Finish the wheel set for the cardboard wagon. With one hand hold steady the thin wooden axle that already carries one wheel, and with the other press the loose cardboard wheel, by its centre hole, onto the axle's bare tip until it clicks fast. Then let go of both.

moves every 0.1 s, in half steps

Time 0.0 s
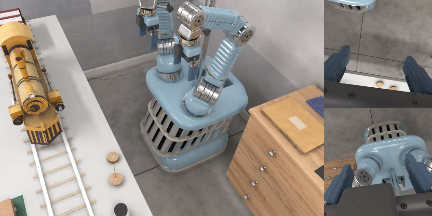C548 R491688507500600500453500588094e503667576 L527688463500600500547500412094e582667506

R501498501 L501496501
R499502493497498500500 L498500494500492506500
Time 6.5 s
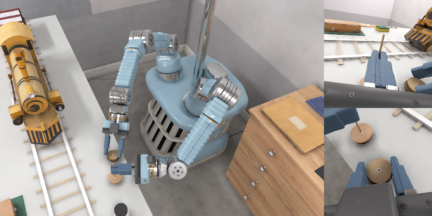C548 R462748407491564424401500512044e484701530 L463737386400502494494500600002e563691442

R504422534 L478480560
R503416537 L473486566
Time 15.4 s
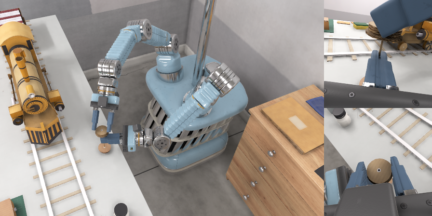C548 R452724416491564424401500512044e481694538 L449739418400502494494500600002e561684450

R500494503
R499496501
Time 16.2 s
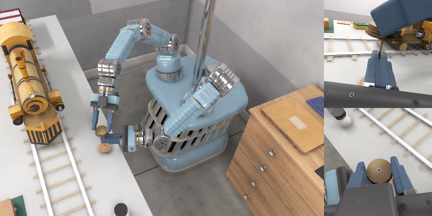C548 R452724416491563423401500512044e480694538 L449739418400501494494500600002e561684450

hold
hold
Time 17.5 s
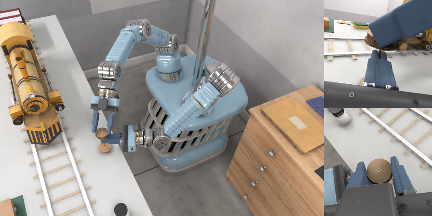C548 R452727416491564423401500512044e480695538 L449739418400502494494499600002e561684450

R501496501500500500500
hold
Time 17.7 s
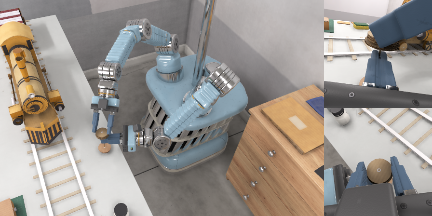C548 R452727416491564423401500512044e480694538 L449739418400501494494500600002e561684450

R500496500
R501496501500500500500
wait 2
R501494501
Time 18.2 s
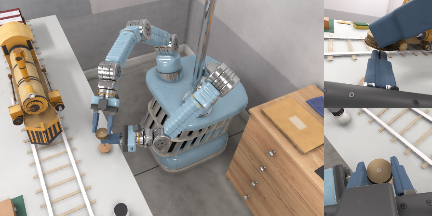C548 R452727416491564424401500512044e480695538 L449738418400501494494499600002e561684450

hold
hold
R499494501500500500514 L501498501500500500519
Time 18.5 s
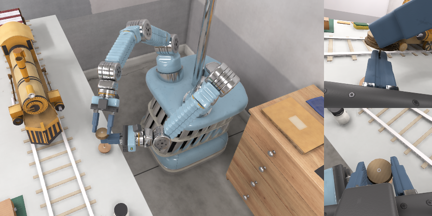C548 R452727416491564424401500512044e480695538 L449738418400501494494499600002e561684450

hold
hold
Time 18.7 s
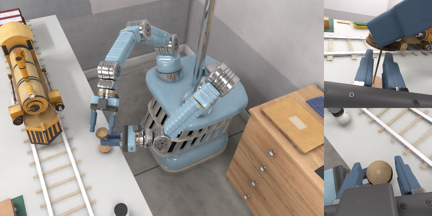C548 R451727416491564424401500512058e480695537 L449739418400502494494499600021e561684450

R503498503
R503484516500500500513 L518496503497500500530
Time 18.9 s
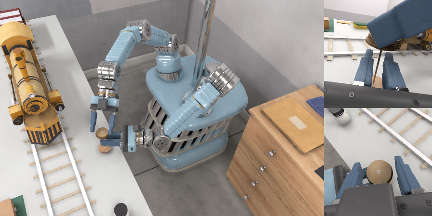C548 R452727416491564424401500512065e480695538 L450739418400501494494499600028e561684450

R506460537 L551494506
R508436560 L585494508500500500500
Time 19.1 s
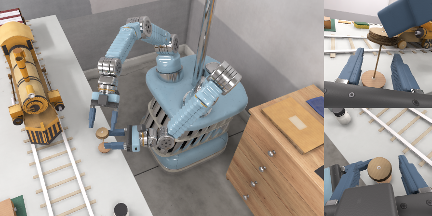C548 R452724419491564424401500512071e480692540 L453739418400502494494500600049e563682452

R510426577 L603492508
R508436573 L594496507
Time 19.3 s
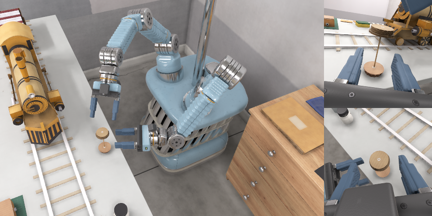C548 R453717426491564424401500512071e481686547 L463738419400502494494499600051e567679456

R508452557 L571496504
R504476531 L540496502
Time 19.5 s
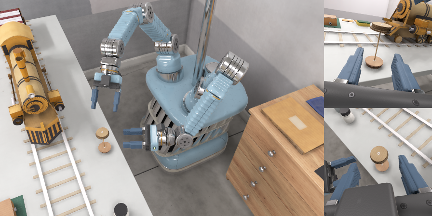C548 R454712432491564424401500512071e482682553 L472738419400502494494499600051e570677459

R502488514 L518496503
hold
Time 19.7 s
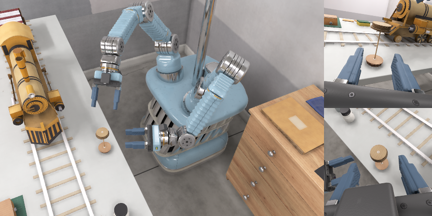C548 R454711433491564424401500512071e482682555 L473738420400502494494499600051e570677460

hold
hold
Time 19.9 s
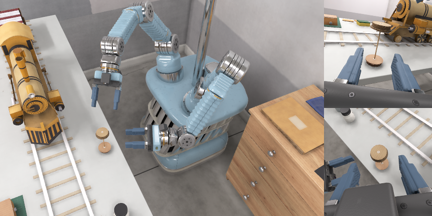C548 R454711433491564424401500512071e482682555 L473738420400502494494499600051e570677460

hold
hold
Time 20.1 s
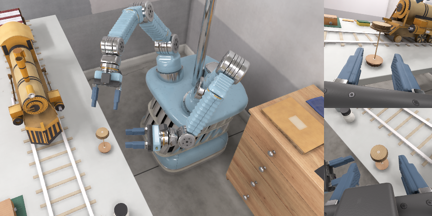C548 R454711433491564424401500512071e482682555 L473738420400502494494499600051e570677460

hold
hold
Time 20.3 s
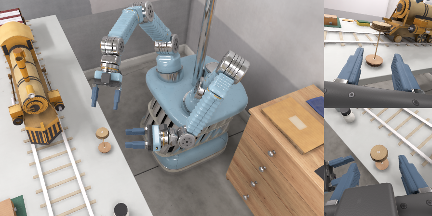C548 R454711433491564424401500512071e482682555 L473738420400502494494499600051e570677460

hold
hold
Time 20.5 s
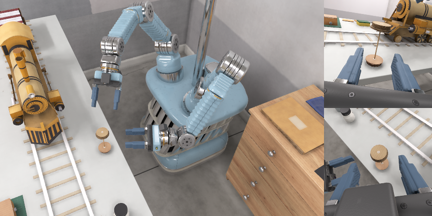C548 R454711433491564424401500512071e482682555 L473738420400502494494499600051e570677460

done
